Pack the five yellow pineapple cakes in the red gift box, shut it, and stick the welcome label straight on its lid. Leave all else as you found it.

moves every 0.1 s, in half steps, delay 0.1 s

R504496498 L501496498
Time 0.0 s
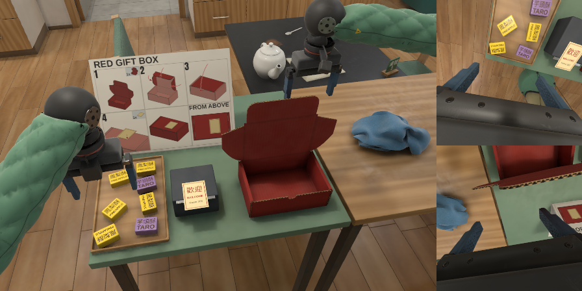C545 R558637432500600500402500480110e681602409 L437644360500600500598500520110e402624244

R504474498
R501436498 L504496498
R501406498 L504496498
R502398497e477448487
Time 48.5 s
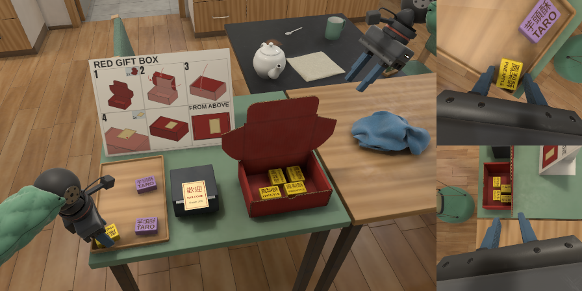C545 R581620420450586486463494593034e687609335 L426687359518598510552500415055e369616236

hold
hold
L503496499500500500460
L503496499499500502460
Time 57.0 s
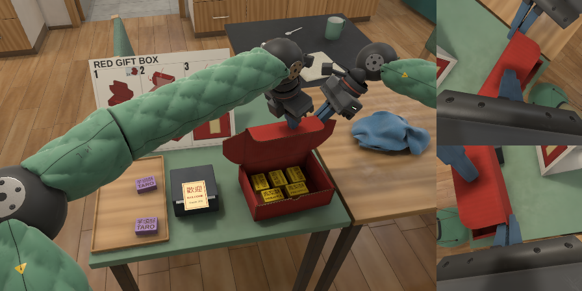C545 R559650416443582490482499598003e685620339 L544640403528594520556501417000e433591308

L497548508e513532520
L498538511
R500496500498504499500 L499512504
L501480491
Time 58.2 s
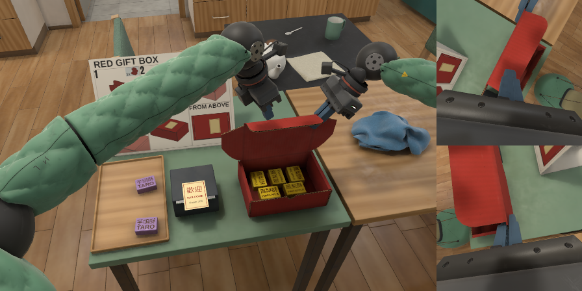C545 R559650417443582491484500599002e685620339 L523631404535593514539499408000e419596301

L396512506502520497500e459544485
L399516505501520496500e464546489
L411514504501520496500e474542492
L428510503502520497500
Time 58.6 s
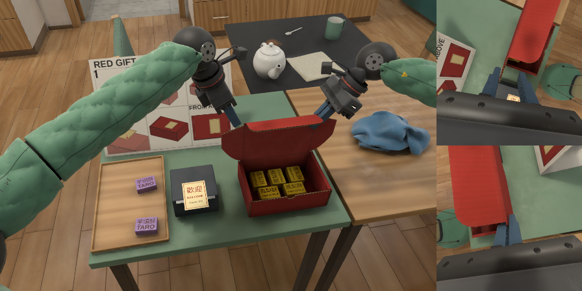C545 R559650417443582491484500599002e686620339 L505633406539591511527500404034e411601297

L455504499501516498500
L479498498
L495500497500502500500
hold
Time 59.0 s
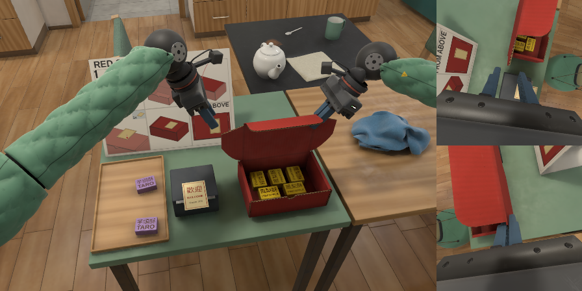C545 R559650417443582491484500599002e686620339 L494635406542591507516500401034e407605295

hold
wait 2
R495496497
hold
hold
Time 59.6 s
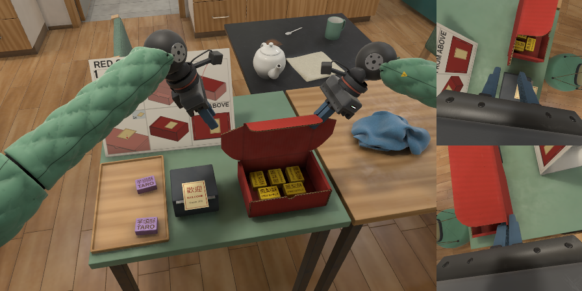C545 R559650417443582491484500599002e685620339 L494635406542591507516500401034e407605295

hold
R499496497500500500522 L510516499
L519536500
L525552502e517528525
R503498499 L523550501e515526522
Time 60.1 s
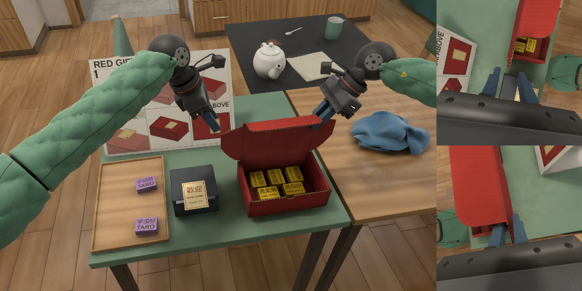C545 R559649417443582491484500599024e685620339 L497640407542591507516500401034e408608296

R528500502501500491500 L522546500e515528522
R553502506503500481500 L517536499e514526519
R568502509504500476500 L512522500
R565502507504500476500 L507512497
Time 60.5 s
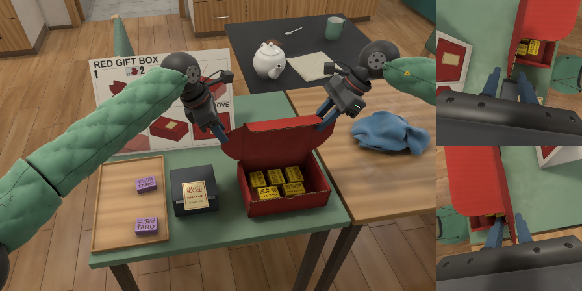C545 R564650418449585491484500599024e687618338 L501649407542591507516500401034e408611298

R543500504
R516498501502500494500 L499500497
R501498498501500498500
R498496499501500498476 L498498499500500500466
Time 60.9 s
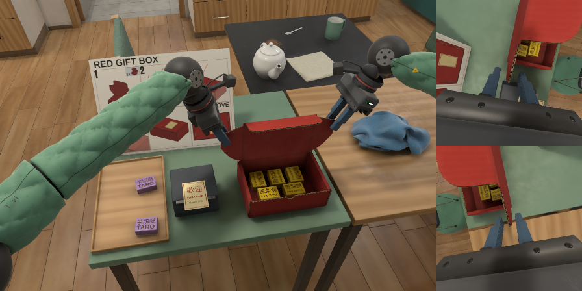C545 R573651419458590493484500599024e689616336 L502651407542591507516500401034e409612298

hold
hold
hold
hold
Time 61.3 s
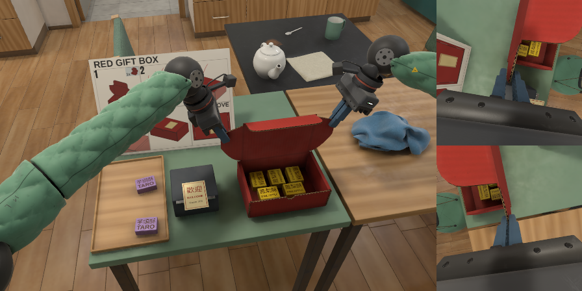C545 R573651419458591493484500599002e688616336 L502651407541591507516500401002e409612298

hold
R499496494500502500500e487498508 L498496496500498500500
R499496490500516500500 L499496490500484500500
R499496483500532500500 L501496484500468500500
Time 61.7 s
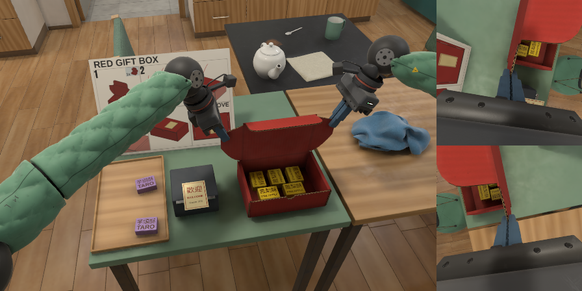C545 R573651419458591495488500599002e689615336 L502651407541591508520500402002e408611297

R500496478500540500500 L503496481500460500500
R497498479500542500500 L505496482500460500500e493484488
R496498481500540500500 L507498483500460500500e497480491
R495498482500540500500 L507498483500458500500e500480493
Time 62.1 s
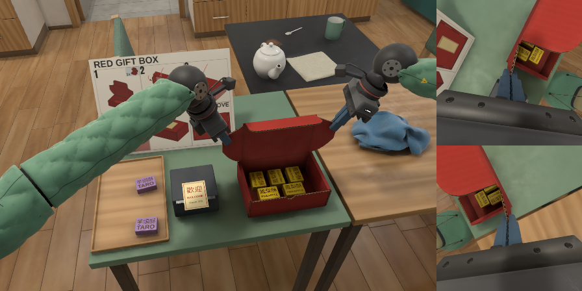C545 R573651415458590507517500599002e695613331 L503651404537591520547500412002e404606293

R493498481500542500500 L508498484500458500500e502480494
R493498481498542499500 L511496483500458500500e507480500
R492496483498542499500 L511496483498460499500e511476502
R490498482498540499500 L512496486498460499500
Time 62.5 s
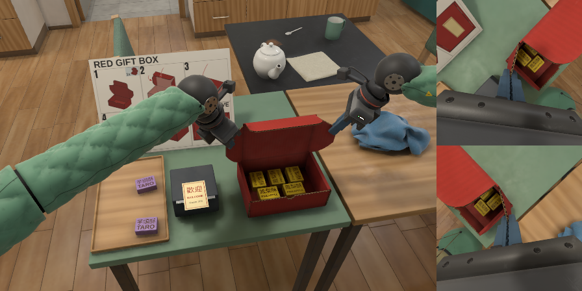C545 R572651412462590519545500589002e697609329 L505651401530591530571500430002e404600290

R489498483498540499500 L513496487500460500500
R488498482500542500500 L513498487500458500500
R487498484498542499500e476478511 L515498488500458500500
R486498486498542499500e473474511 L515498488500458500500e531472515
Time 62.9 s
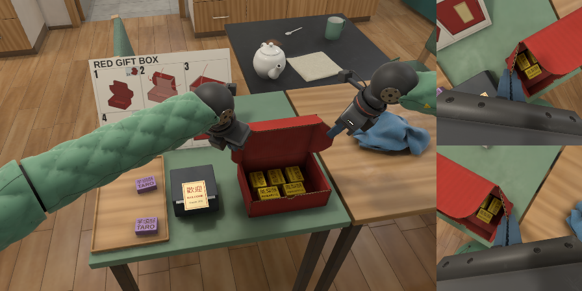C545 R570651409469590530569500572002e696605328 L508651399519590538589501454002e407594289

R486498486498540499500 L515496491498460499500e534472518
R484498487498540499500 L516496494498460499500e535474520
R483498486498540499500 L516498494500460500500
R483498489500540500500 L516498494500460500500
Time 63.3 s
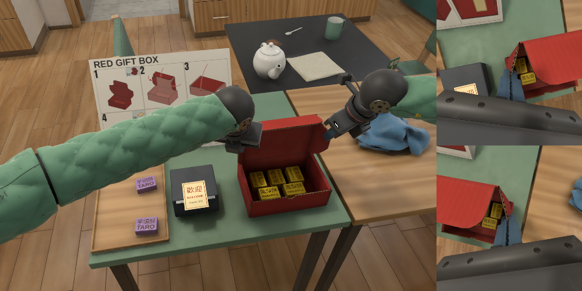C545 R568651407478591536585500552002e693600329 L511651398509591541598500478002e411588291

R482498491500540500500 L518498495500460500500
R482498491498542499500 L517496497498460499500e546480528
R481498492498540499500 L518496498498460499500
R481498492500538500500 L517498497500462500500
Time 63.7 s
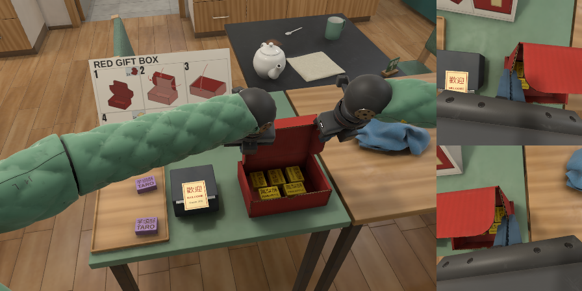C545 R564651405491591541598500521002e685595332 L515651397495591542599500511002e421580295

R490504486511524502500 L512502489512476500500
R497510479522510503500 L508508481522492503500
R503514471531500504500 L504514472533500505500e494496491
R501518469534500506500e522516493 L504518469534500506500
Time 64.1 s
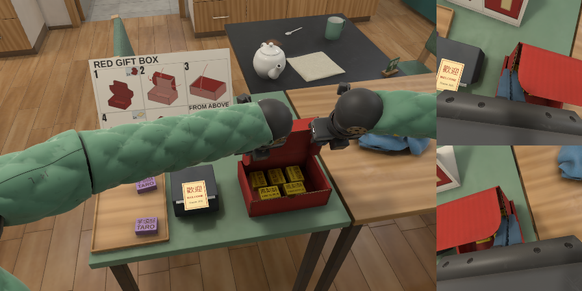C545 R563653402494584554599500510002e686594332 L517653395489584553598500521002e422577294

R503522471537500505500e520518494 L504522469539500506500
R503522473537498505500e513522499 L503522473537500505500
R502526475537498505500 L502528475537500505500
R501524477536500504514 L503526478536500504500
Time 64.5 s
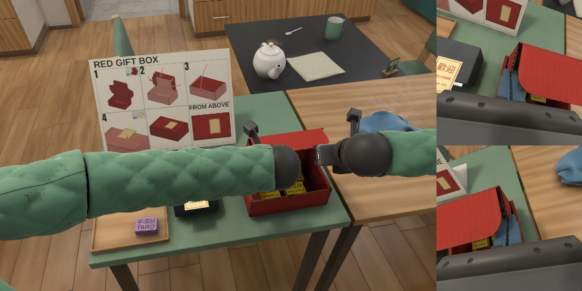C545 R564658397490566575599502511002e691598330 L518658390485566574598498521002e421577293

R499516483524500504500 L501518484524502504500
L501506491
hold
hold
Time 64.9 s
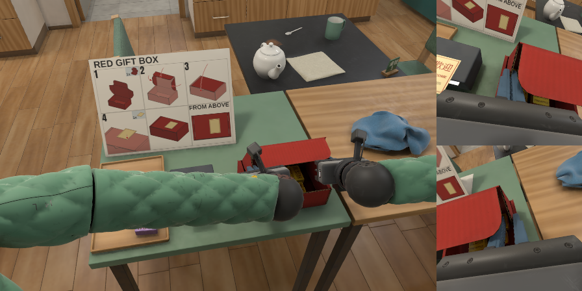C545 R564660395489557581599503512016e692601330 L518660388484557581598498521002e421580294

hold
hold
R504470462
R507446428e515476481
R508434415498498499500e519466474
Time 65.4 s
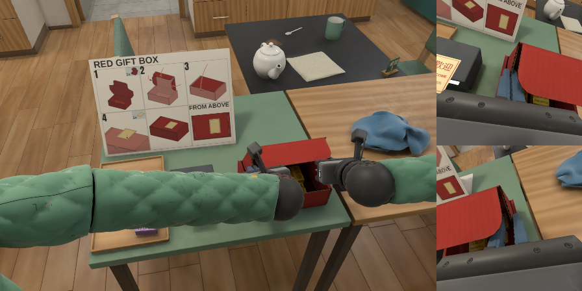C545 R565657391489557581599503512016e694599328 L518660388484557581598498520002e421580294

R505442427495494497500e515472477
R496456459489484495500e516482479
R486470493482474491484 L498500499
R482476510478470490500 L498506496507498500500
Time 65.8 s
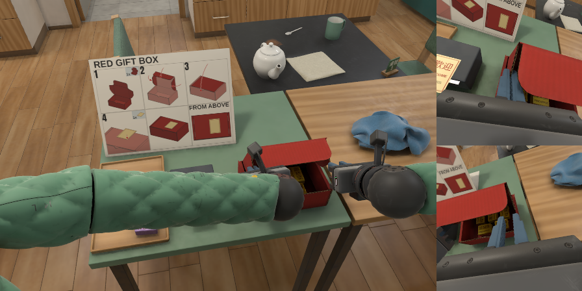C545 R565647379484562577598501519016e698594323 L518660387485557581598498520002e421580294

R482478512478468490500 L498512492515500503500e507516514
R485476509479468491500 L499516490522500503500e507522519
R483474508479468491500 L500516488521500502500
R480478508479468491500 L502518487522500503500
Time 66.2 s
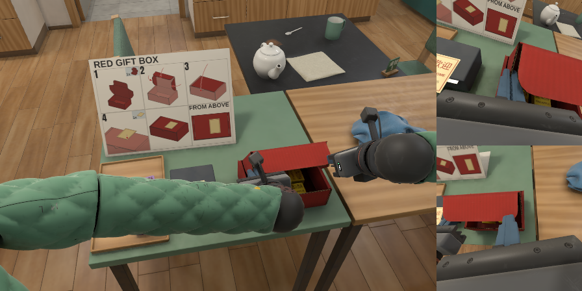C545 R562643382474574562591499540000e699592321 L518663387483547587598497520002e422583297

R475486512479468491500e478494515 L500520488522500503500
R466496518482468488500 L499520490522500503500
R457504525484466487500 L498516492519500503500e512530522
R451516527486468486500 L499510494e509518515
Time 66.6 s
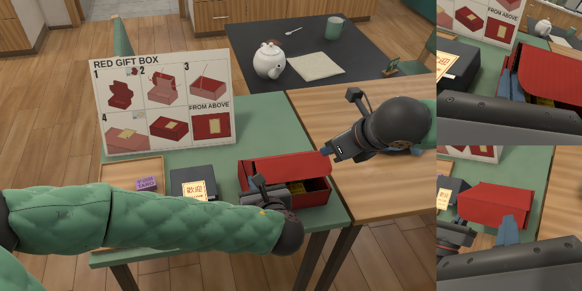C545 R556641386468584544580499560000e693590324 L519667385482532593598496520002e423588301

R449520534486468486500 Le502512508
R445522533488466485500 L499498497498500499500
R445524533487466487500
R454524527489470488500
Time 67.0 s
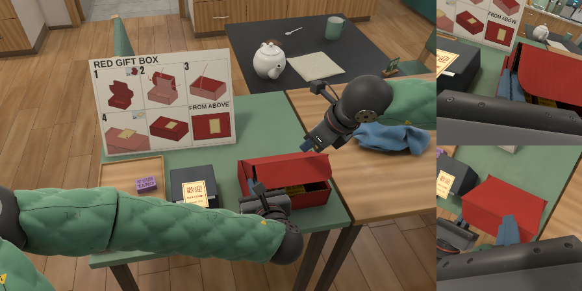C545 R546646393468591528563499578000e680591334 L518668385482529594598497520002e424589301

R463526519491476489500
R479532503494486494500
R491532492 L499498497498500499514
R499522490
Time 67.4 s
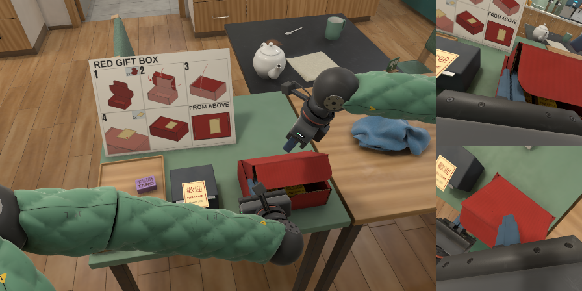C545 R540651396470594517552500586000e673594338 L518668385482529594598497520002e424589301

R500506493
L499498497
L499496490
L506484454e499494497
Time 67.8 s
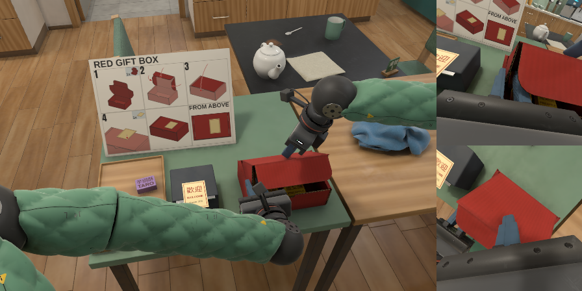C545 R540655395470594518551500586000e674595339 L519668384482530594598496520016e423589301

L516470414e499480490
L524460401500504500500e502474487
L530460414497508501500e506474487
L545458458493518503500e504468486
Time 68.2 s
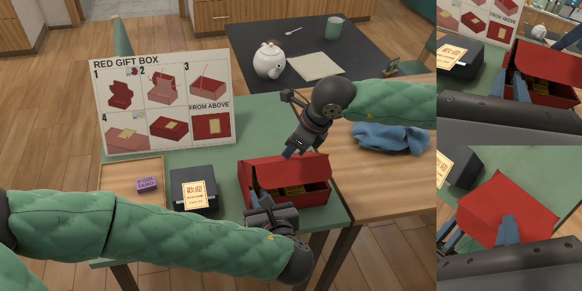C545 R540655395470594518551500586000e674595339 L522662369484530594598497518016e423583298

L559458501488528504484e504470486
L565464528488526504500e509480497
L567470537492520502500e526490512
L566482538494512501500e545496527
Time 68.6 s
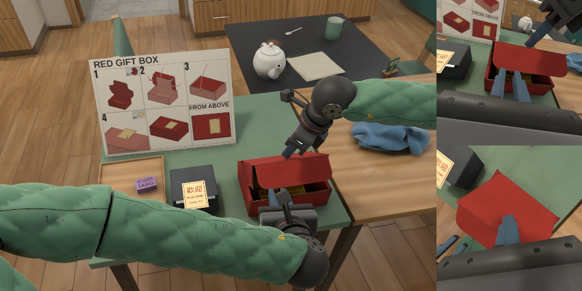C545 R540654395470594518551500586000e674595339 L532656368497536593600500504012e425577296

L560490540e551504536
R499500494 L536514536e538522537
R498502492 L511540531e518540534
R499506487 L496546521e506544528
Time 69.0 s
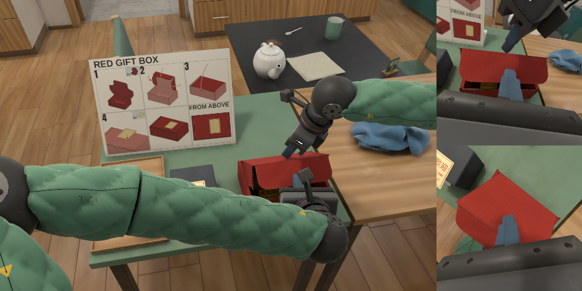C545 R540655395470594517551500586000e674595339 L544656377501538592600500499000e434578303

R499506487 L493538514e502538523
R500508486 L495530511e504532519
R502506487 L495524511
R500508488 L497520508
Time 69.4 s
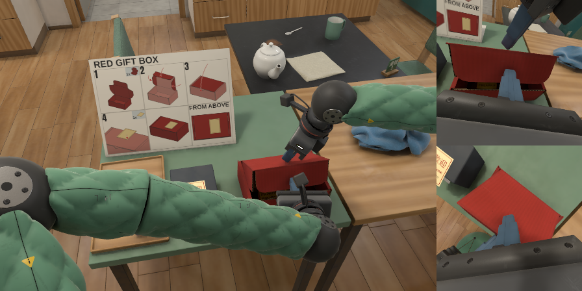C545 R540657393470594518551500586000e675596339 L543664381501538593600500498000e435583306

R500508488 L497516505
R500510488e495504504 L497514501
R500510488 L498510499
R502510487 L498508496
